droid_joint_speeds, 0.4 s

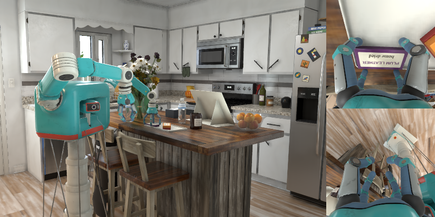R joints 108 62 -89 113 -63 71 83, 401 -141 1121, 0 19 -98, -97 24 4, 40, tips 0 -27 123, 26 0 123, 0 27 123, -26 0 123. L joints 53 121 -92 104 -68 52 -1, 228 648 955, 1 0 -100, 98 21 1, 102, tips 0 57 123, 57 0 123, 0 -57 123, -58 0 123. Torso joints 490. Base. Camera 1013 -1415 1340, -32 94 -12, 95 32 0

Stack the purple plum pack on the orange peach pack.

[0.00, 0.00, 0.00, 0.00, 0.00, 0.00, 0.00, 0.68, 0.000, 0.000, 0.000, 0.000, 0.000, 0.000, 0.000, 0.000, 0.000, 0.000, 0.000, 0.000, 0.01, -0.02, 0.02, -0.05, 0.02, 0.04, -0.03, 0.20, 0.000, 0.000, 0.000, 0.000, 0.000, 0.000, 0.000, 0.000, 0.000, 0.000, 0.000, 0.000, 0.000, 0.000, 0.000, 0.000]
